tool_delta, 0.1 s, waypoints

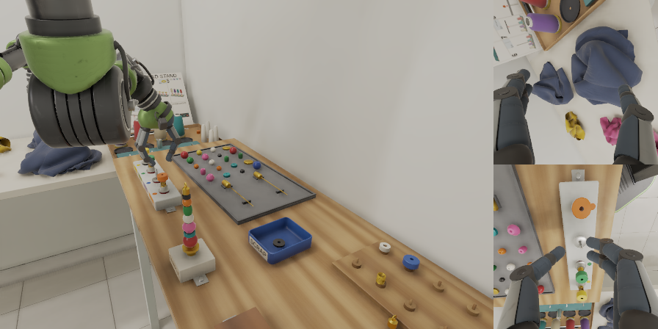R -233 314 756, -2 100 -1, -84 -2 -54, 31, tips 0 -25 146, 12 24 146, -12 24 146. L -647 271 1029, -5 83 56, -10 55 -83, 126, tips 0 75 145, 12 -74 147, -12 -74 147. Base. Camera 419, 0 40 92, 100 -1 0

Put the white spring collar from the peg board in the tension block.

R577454489499500510501t500500500i500500500m500501500 L501500499500500500500 B500500500
